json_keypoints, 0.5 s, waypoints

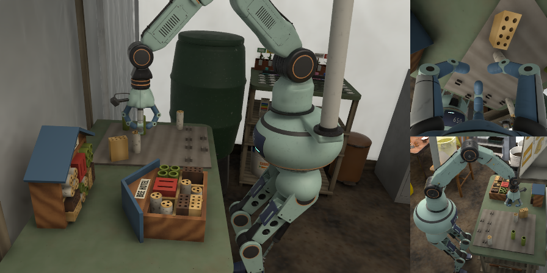R 505 107 125, 0 1 -100, 6 -100 -1, 36, tips 0 -26 133, 22 13 133, -22 13 133. Base. Camera 407 1110 581, -11 -90 -43, -99 9 7
{"arm": {"points": [504.7, 106.1, 244.9, 503.4, 135.0, 125.2, 506.6, 79.3, 124.7], "thumb": [0.0, -26.1, 132.9], "index": [22.2, 13.1, 132.8], "middle": [-22.4, 12.7, 132.6]}, "base": [0.0, 0.0, 0.000]}

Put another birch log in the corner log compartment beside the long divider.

{"arm": {"points": [527.9, 47.7, 223.1, 525.5, 75.2, 103.1, 530.5, 19.7, 103.2], "thumb": [0.0, -25.6, 132.5], "index": [22.2, 12.7, 132.4], "middle": [-22.4, 12.6, 132.1]}, "base": [-0.1, -0.1, 0.000]}
